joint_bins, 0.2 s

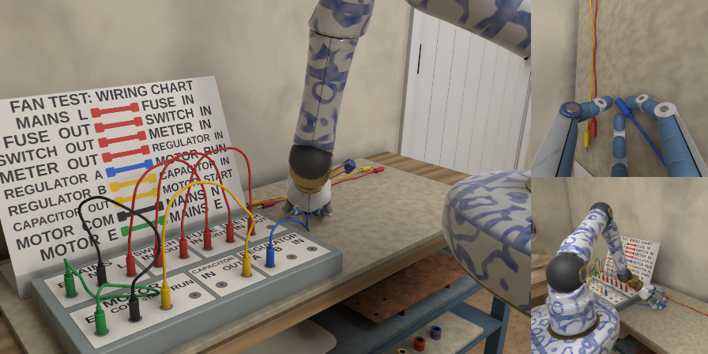R joints -36 61 -12 109 -96 37 -13, 564 44 32, 54 -52 -66, -48 45 -75, 22, tips 0 -19 146, 16 10 147, -17 10 147. Torso joints 591. Base. Camera -167 764 461, 73 -60 -34, -64 -77 0

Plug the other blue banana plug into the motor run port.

128 129 128 127 128 128 128 25 128 130 128 127 127 128 130 127 128 128 128 128 128
